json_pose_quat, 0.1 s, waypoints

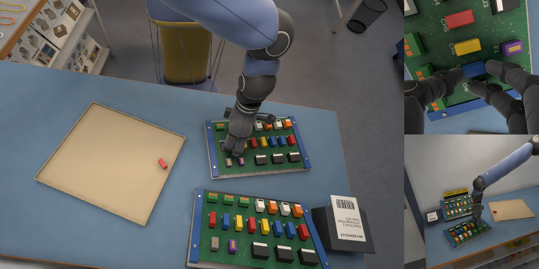R 734 71 54, 9 0 -100, 94 -32 8, 16, tips 0 -21 176, 15 28 180, -15 7 173. Camera 986 -111 657, -42 13 -90, 12 99 9
{"arm": {"position": [0.734, 0.071, 0.054], "rotation": [0.024, 0.812, 0.582, 0.036], "gripper": 0.016, "thumb": [0.000, -0.021, 0.176], "index": [0.015, 0.028, 0.180], "middle": [-0.015, 0.007, 0.173]}}

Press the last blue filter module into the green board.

{"arm": {"position": [0.737, 0.070, 0.054], "rotation": [0.025, 0.815, 0.578, 0.037], "gripper": 0.028, "thumb": [0.000, -0.027, 0.175], "index": [0.015, 0.034, 0.179], "middle": [-0.015, 0.019, 0.175]}}
